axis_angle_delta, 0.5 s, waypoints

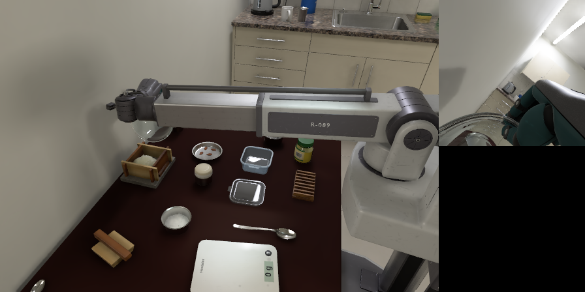R 836 -69 240, 13 -65 -75, 16 -73 67, 0, tips 15 39 122, 23 52 120, 7 52 121, -8 29 64, -17 31 56. Base. Camera 203 786 768, 32 -74 -58, -92 -40 0

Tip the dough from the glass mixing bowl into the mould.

position: -0.9 -2.8 1.0; rotation: 0.97 0.18 -0.14 20.2; thumb: 0.7 3.8 -2.6; index: -0.4 -2.1 -1.0; middle: -0.2 -1.6 -0.9; ring: 0.0 0.0 -0.2; little: 0.1 0.0 0.1
